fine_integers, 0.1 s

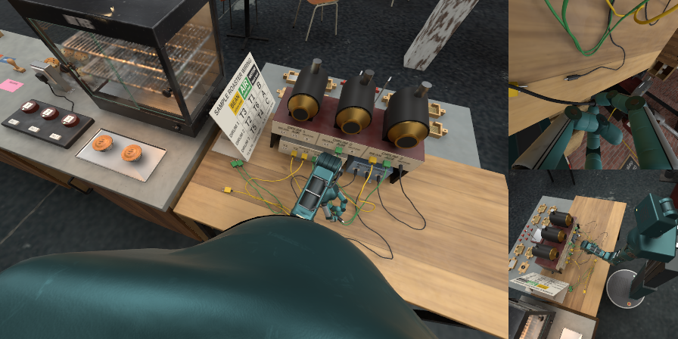R 408 -175 114, -31 -62 -72, -33 -63 70, 20, tips 0 29 105, 11 7 148, -11 7 148. Base. Head 19 60. Camera 93 22 852, 47 16 -87, 33 -94 0
40836,-17502,11362,23123,-5658,-2179,2012,0,2872,10464,1141,658,14807,-1142,660,14819,0,0,0,3339,10519

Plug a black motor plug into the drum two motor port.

43333,-17969,12455,23602,-2272,-801,537,0,2869,10462,-342,-131,13784,341,-231,13792,-3,0,0,3342,10519
